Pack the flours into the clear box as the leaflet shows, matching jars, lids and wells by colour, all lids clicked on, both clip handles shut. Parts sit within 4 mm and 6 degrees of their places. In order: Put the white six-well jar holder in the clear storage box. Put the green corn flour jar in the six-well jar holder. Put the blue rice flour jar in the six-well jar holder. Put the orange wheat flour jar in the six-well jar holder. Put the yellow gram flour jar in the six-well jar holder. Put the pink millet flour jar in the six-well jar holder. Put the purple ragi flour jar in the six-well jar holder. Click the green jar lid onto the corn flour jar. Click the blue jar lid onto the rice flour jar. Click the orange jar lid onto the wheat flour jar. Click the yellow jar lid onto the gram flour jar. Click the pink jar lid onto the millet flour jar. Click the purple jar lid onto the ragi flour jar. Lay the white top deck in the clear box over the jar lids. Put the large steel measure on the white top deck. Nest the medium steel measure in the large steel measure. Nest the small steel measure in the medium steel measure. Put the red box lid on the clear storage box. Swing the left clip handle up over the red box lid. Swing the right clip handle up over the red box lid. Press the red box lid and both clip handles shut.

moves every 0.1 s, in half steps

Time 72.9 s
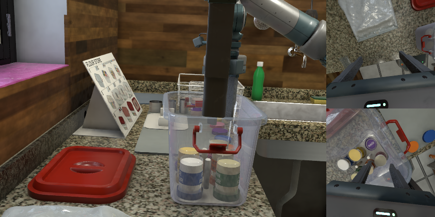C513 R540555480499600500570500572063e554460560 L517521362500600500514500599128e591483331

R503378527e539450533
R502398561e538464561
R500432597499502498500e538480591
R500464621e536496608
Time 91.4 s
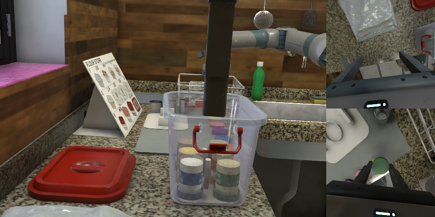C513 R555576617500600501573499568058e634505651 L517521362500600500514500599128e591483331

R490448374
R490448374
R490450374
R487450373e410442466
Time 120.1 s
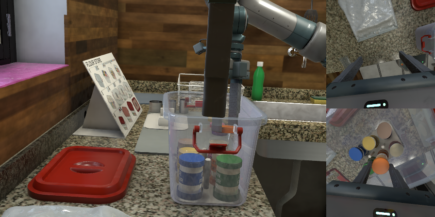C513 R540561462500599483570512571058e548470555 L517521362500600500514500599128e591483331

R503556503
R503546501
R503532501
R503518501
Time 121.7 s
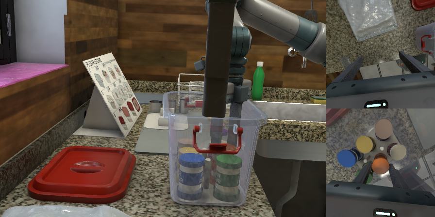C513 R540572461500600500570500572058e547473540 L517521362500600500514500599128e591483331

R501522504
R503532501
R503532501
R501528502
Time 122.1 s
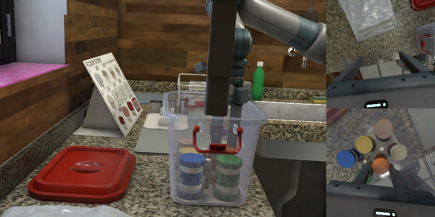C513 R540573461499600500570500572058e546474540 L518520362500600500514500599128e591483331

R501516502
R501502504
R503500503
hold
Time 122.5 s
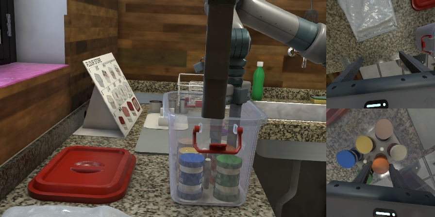C513 R540573461500600500570500572058e546474541 L517521362500600500514500599128e591483332

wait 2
R503500501
R503500501500500500510
R503500501500500500508
hold
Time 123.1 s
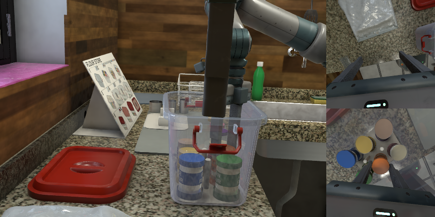C513 R540573461500600500570500572058e546474541 L517521362500600500514500599128e591483331

hold
hold
hold
R503494501
R503472501
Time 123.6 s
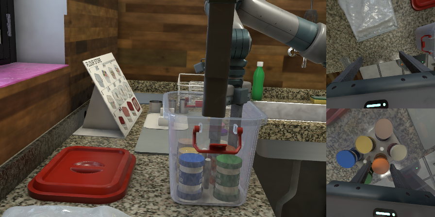C513 R540573461500600500570500572066e546474541 L517521362500600500514500599128e591483331

R501442502
R501408502
R503386503e525446510
R503374503e529440511
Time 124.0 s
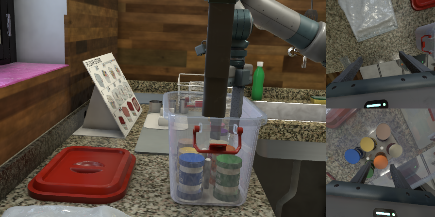C513 R540560461500600500570500572066e549467543 L517521362500600500514500599128e591483331

R503372509e532442512
R507384532e531448534
R509404562
R512438595
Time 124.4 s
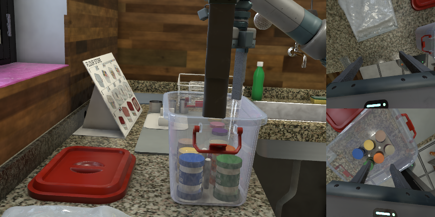C513 R541539466500600500570501572066e555457549 L517521362500600500514500599128e591483331

R514470618
R517490628e523496615
R516496630502502499500e528500615
R517498628e534504615
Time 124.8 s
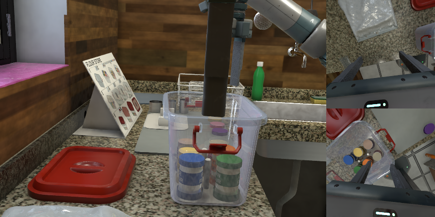C513 R543535488499600499570501571066e560455571 L517521362500600500514500599128e591483331

R517500628e536512617
R516506630e541520617
R516512630e545526616
R517524628501502497500e545534611
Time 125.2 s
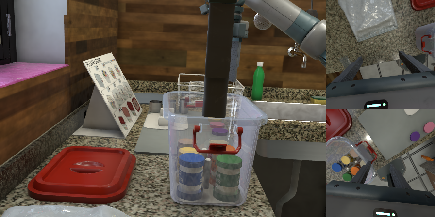C513 R545536507499600500570501571066e568458592 L517521362500600500514500599128e591483331

R516536624e545540605
R514546620
R516552617
R516554617500502500500
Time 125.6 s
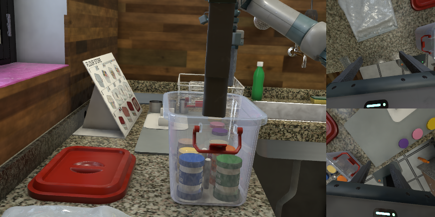C513 R547544532500600500571500570066e577466612 L517521362500600500514500599128e591483331

R516552617e564556592
R516554617e568556586
R516554617e573558581
R516554617503502501500e575562575
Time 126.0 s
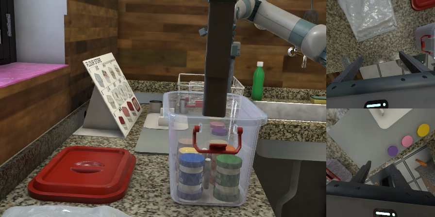C513 R550554553500600499572501570066e589477628 L517521362500600500514500599128e591483331

R514554618e578564570
R514554618e582564565
R516554617e584562558
R516554617e585560551
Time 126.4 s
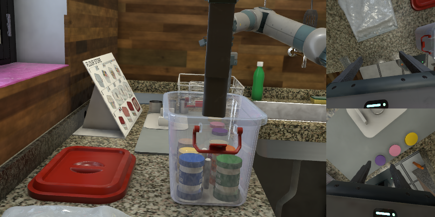C513 R552564574500600499572501569066e605488641 L517521362500600500514500599128e591483331

R515554616502502499500e583558545
R515554616e583554539
R515554616
R513554616
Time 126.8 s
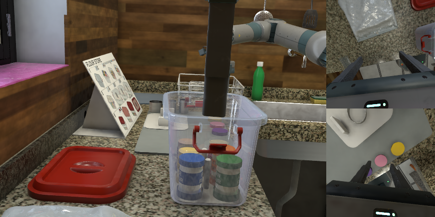C513 R554573595500600499573500569066e620499648 L517521362500600500514500599128e591483331

R514552612
R512542595
R510532571
R506516540
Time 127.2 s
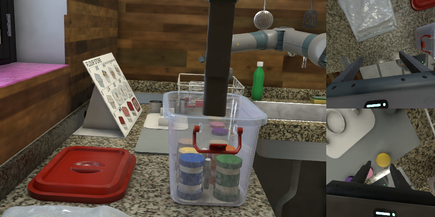C513 R556582612500600500573500569066e631506651 L517520363500600500514500599128e591483331

R504506518
hold
R502498499500502500500
hold
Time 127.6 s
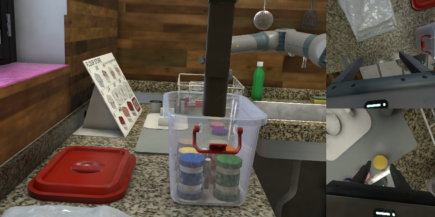C513 R556583614500600500573500569066e633507651 L517521362500600500514500599128e591483331

hold
hold
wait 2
R501498497
hold
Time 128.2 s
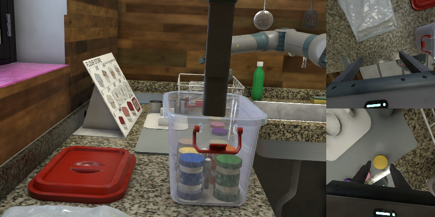C513 R556583614500600500573500568066e633507651 L517521362500600500514500599128e591483331

hold
hold
R501520502500500500510
R501542502
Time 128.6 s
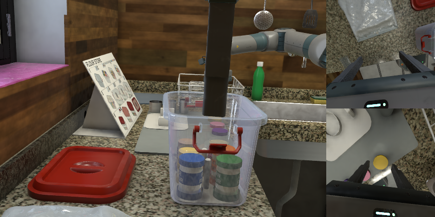C513 R556585614500600500573500568076e632507651 L517521362500600500514500599128e591483331

R501554502
R503550501e494504500
R502532499
hold
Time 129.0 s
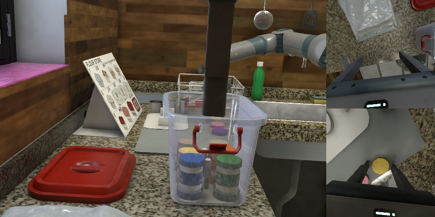C513 R556593614500600500573500568076e631508651 L517521362500600500514500599128e591483331

hold
hold
R502498499501500502460
R502498499501500502460
R503498501500500500460
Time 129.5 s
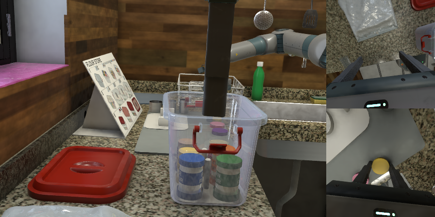C513 R556593614500600500573500568058e631508651 L517521362500600500514500599128e591483331

R503498501500500500490
R502496499500500500490
R501474497500500500490
R499448490
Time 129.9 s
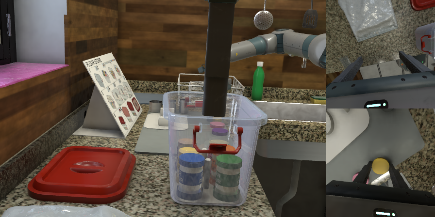C513 R556592614500600500573500568058e631508651 L517521362500600500514500599128e591483331

R491430463
R482426430500498500500
R475432405e426454481
R473438393e412446473
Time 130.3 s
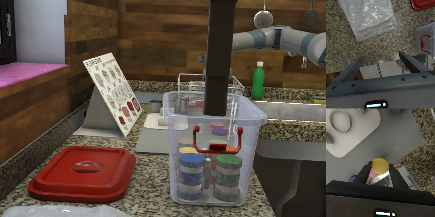C513 R553579604500600500573500569058e624503650 L517520362500600500514500599128e591483331

R472442389e408442466
R471444387
R471444387
R472444389498498501500
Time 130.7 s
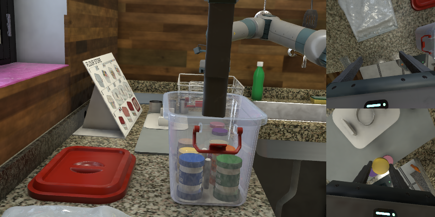C513 R548569584500600501573499569058e608493643 L517521362500600500514500599128e591483331

R472444389e407444441
R472444389e410444436
R472442389e412444429
R472444389e417446425
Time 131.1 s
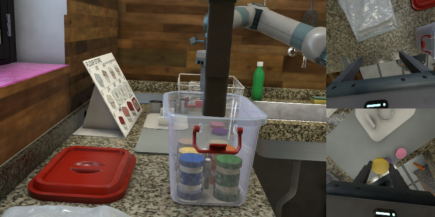C513 R542559564500600501572500569058e592483632 L517521362500600500514500599128e591483331

R472444389498498501500e421446420
R472444389e426448416
R472444389
R473444391
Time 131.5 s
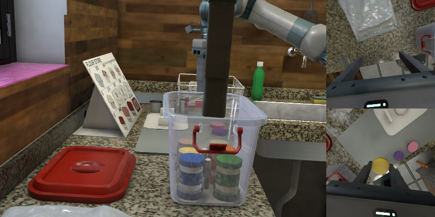C513 R537550544500600501572500570058e578473617 L517521362500600500514500599128e591483331

R473444391
R472446389498498501500e442460402
R471454387e445464396
R470464383e447470391
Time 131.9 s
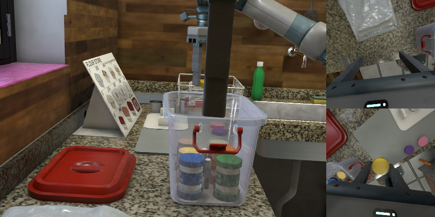C513 R531540524500600500571500570058e568465600 L517521362500600500514500599128e591483331

R469478382e446480388
R469488380
R469494380
R470498379499498503500
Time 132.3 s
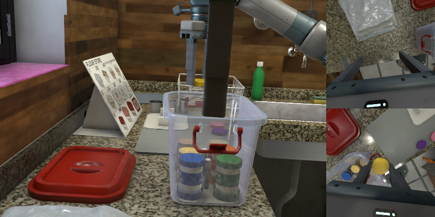C513 R525537502501600500571499570058e558462580 L517521362500600500514500599128e591483331

R470498379e462504378
R469498380e469504375
R469496380
R471498385498498501500
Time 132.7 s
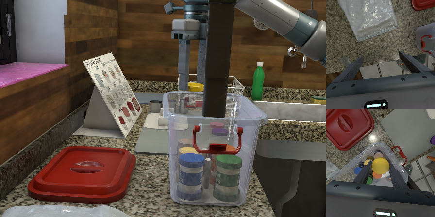C513 R519537480500600500571499571058e552463558 L517521362500600500514500599128e591483331

R475498403
R481500428
R491498461
hold
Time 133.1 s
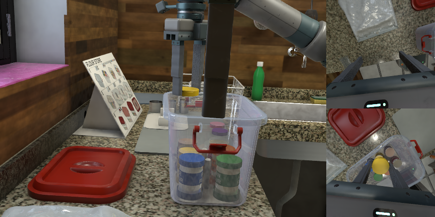C513 R515537465501600500570500572058e550466543 L517521362500600500514500599128e591483331

hold
R503498501
hold
R504502499
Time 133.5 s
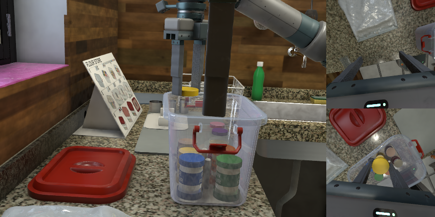C513 R515537464500600500570500572058e550466543 L517521362500600500514500599128e591483331

R507518495496500501500
R514538491492500501500
R518564485485500499500
R521584480480500498500e478548529
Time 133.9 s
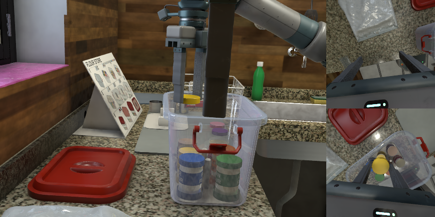C513 R516543462500600495570503572058e548469545 L517521362500600500514500599128e591483331

R518592490478500499500
R513588502481500500500
R507578508485500501500
R505566507
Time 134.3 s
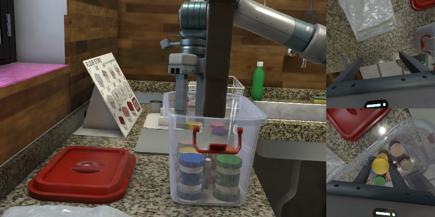C513 R518560461500599484570511571058e545478552 L517521362500600500514500599128e591483331

R503556503
R503546501
R503530501
R503518501
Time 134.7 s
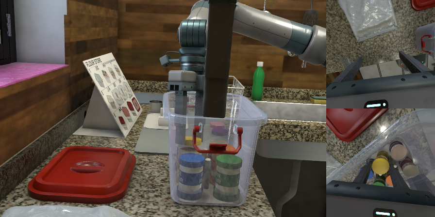C513 R518569462500599483570512571058e543483553 L517521362500600500514500599128e591483331

R502506499
R502502495
R501500491502500499500
R503500490504500501500
